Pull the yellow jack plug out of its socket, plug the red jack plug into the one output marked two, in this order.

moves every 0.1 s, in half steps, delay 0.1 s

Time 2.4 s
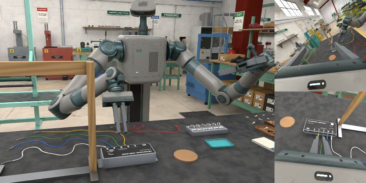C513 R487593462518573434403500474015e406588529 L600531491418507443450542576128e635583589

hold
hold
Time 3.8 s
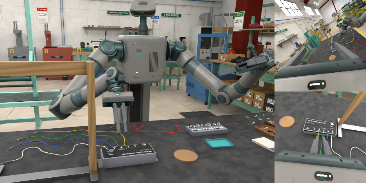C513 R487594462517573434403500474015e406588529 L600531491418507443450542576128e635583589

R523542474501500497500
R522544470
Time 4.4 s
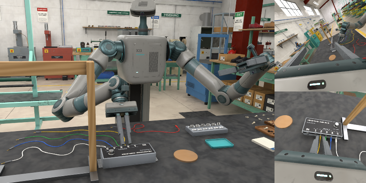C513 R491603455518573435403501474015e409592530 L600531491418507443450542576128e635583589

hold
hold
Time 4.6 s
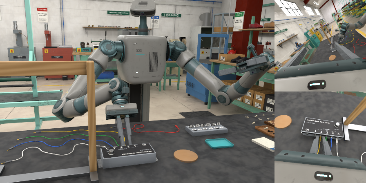C513 R491604454518573435403501474015e410592530 L600531491418507443450542576128e635583589

R498498501500500500485
hold
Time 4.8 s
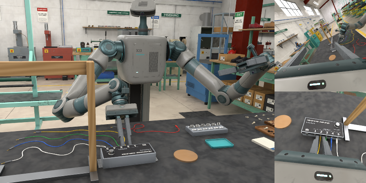C513 R491604454518573435403501474015e410592530 L600531491418507443450542576128e635583589

hold
hold
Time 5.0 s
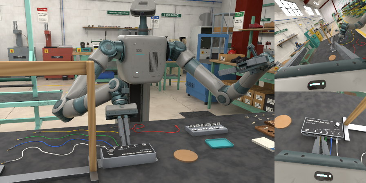C513 R491604454518573435403501474006e409592530 L600531491418507443450542576128e635583589

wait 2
R498498508
R495498516
R494498526
R491498534
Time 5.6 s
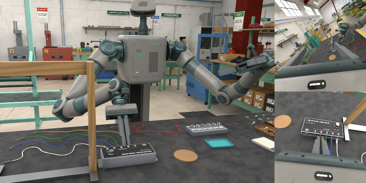C513 R491604454518573434403501474006e409592530 L600531491418507443450542576128e635583590

R490498537501500502500
R493498529
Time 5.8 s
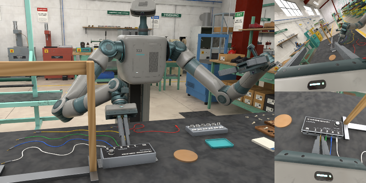C513 R490604458518573434403501474006e408592532 L600531491418507443450542576128e635583589

R496498518
hold
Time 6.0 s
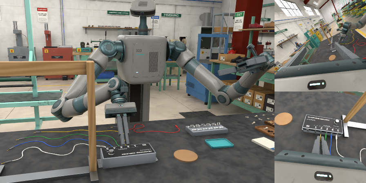C513 R490604460518573434403500474006e407592533 L600531491418507443450542576128e635583589

hold
hold
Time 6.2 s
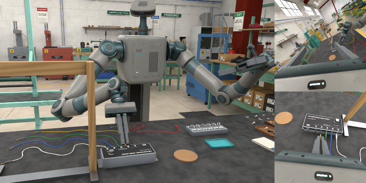C513 R490604460518573434403500474006e407592533 L600531491418507443450542576128e635583589

R503498510503500501500
R509500518505500502500
R518504534508500502500
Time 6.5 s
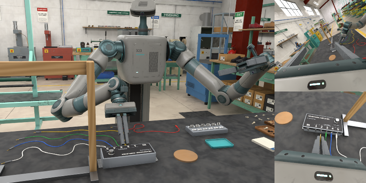C513 R490604461518574435403500474006e408593532 L600531491418507443450542576128e635583589

R523510542511500503500e526502486
R519514540511500503500e514494484
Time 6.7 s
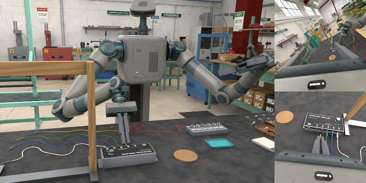C513 R491605463517575437403500474006e409593532 L600531491418507443450542576128e635583589

R511518528508500502512e501488486
R504512516e495488491
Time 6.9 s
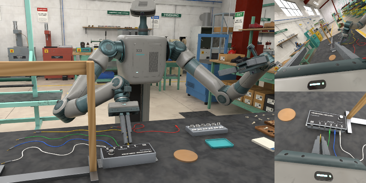C513 R493606466517577438403500474006e410593531 L600531491418507443450542576128e635583589

R500508509
hold
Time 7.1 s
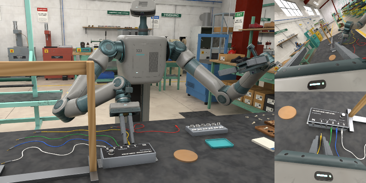C513 R493607468516578440403500474018e409592530 L600531491418507443450542576128e635583589

hold
hold
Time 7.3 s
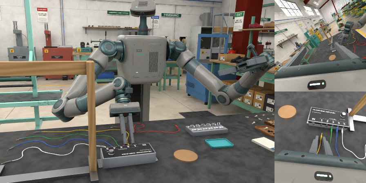C513 R493608468516578440403500474018e409592530 L600531491418507443450542576128e635583589

hold
hold
